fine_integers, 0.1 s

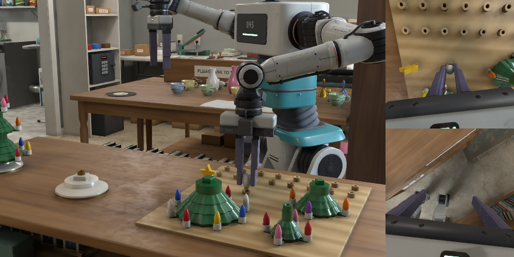R 404 -176 1032, 0 0 -100, 0 -100 0, 128. L 393 446 805, 0 0 -100, -76 64 0, 22. Base. Camera 955 1465 1203, -37 -90 -23, -92 38 0
40422,-17597,103224,-31404,22,9,12800,39296,44591,80458,-13228,28462,-10,2176,0,0,0

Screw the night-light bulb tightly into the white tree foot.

40411,-17608,103229,-31403,23,6,12800,39296,44597,84281,-13227,28464,-11,1813,-15,-1,1
